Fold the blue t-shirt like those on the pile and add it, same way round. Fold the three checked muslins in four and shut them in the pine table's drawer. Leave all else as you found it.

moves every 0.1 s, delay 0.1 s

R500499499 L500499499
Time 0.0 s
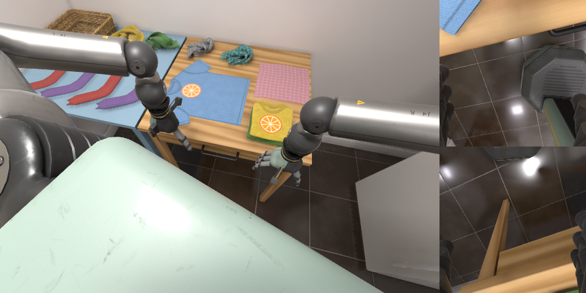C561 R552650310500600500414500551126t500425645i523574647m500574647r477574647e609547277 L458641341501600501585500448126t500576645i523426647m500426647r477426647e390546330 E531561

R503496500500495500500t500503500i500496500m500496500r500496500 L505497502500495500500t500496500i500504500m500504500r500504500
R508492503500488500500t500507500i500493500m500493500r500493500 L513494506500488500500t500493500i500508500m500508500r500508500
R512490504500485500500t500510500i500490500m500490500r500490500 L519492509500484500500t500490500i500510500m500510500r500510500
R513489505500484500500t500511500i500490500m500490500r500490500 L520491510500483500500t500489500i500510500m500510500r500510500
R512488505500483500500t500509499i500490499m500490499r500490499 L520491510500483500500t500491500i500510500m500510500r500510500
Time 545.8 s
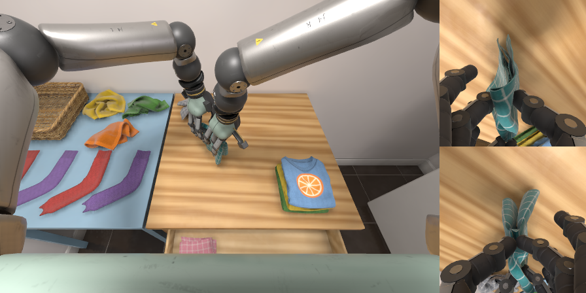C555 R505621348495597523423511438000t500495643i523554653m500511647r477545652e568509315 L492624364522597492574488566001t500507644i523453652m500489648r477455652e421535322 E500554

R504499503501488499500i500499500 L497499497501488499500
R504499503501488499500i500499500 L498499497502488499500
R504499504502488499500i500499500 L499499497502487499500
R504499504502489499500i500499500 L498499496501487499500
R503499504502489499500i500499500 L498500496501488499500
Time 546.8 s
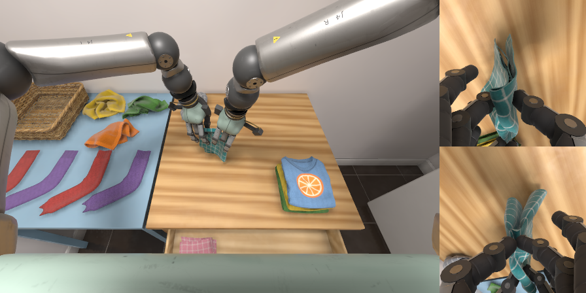C555 R508621354488596525459518411000t500495643i523551653m500511647r477545652e574508314 L489624362526596509535481592001t500507644i523454652m500488648r477455652e409540318 E500554

R502499505502489499500i500499500 L499499495502488500500
R502499505502489500500i500499500 L500500495502488500500
R502500504502488500500i500499500 L500500495502487500500
R502500504502488500500i500499500e509508502 L500499496502487500500
R502499505502488500500e512512503 L501498496502488500500
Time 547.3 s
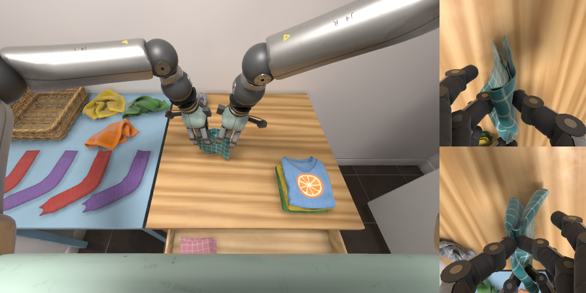C555 R509621357483595525480522404000t500495643i523550653m500511647r477545652e578510314 L489625360524595519511478597001t500507644i523454652m500488648r477455652e406541317 E500554

R502499505502489500500i500499500e509510502 L501499496501489500500
R501499502501494500500 L500500497501493500500
R500499499500498500500i500499500 L500499498
R500499499i500499500
L500499499500500500500
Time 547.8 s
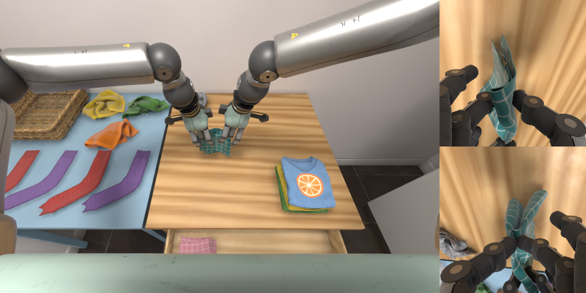C555 R509621359480595524495524403000t500495643i523549653m500511647r477545652e582513314 L489624359520595525495476597001t500507644i523454652m500488648r477455652e406542318 E500554

Ri500499500
hold
Ri500499500
hold
hold
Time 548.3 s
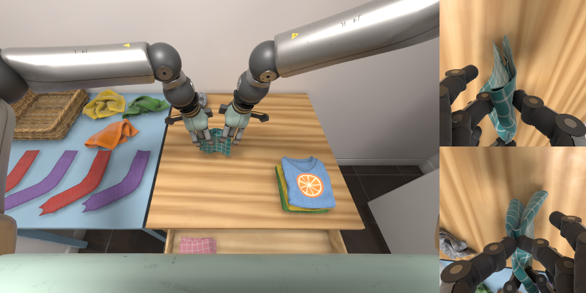C555 R510621359480595524495524403000t500495643i523548653m500511647r477545652e582513314 L489624359520595525495476597001t500507644i523454652m500488648r477455652e406542318 E500554

Ri500499500
hold
hold
hold
Ri500499500
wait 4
B498499500
B489497500
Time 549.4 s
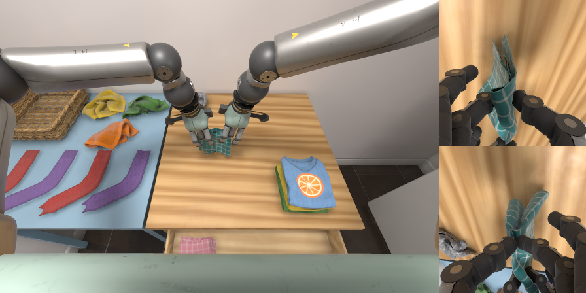C555 R510621359480595524495524403000t500495643i523547652m500511647r477545652e582513314 L489624359520595525495476597001t500507644i523454652m500488648r477455652e407541318 E500554

B477493500
B465489500
B454485500
B446483500
B443482500
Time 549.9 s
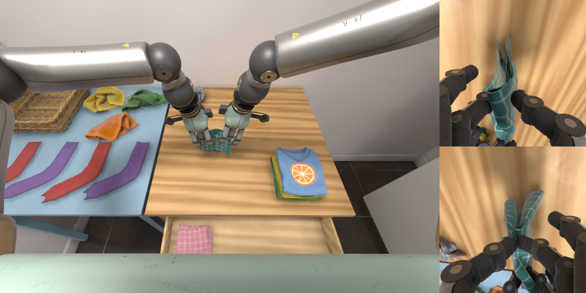C555 R510621358480595524495523403000t500495643i523547652m500511647r477545652e583512312 L489624358521595524495476597001t500507644i523454652m500488648r477455652e407541316 E500554

B442482500
B443482500
B449483500
B456486500
B465489500
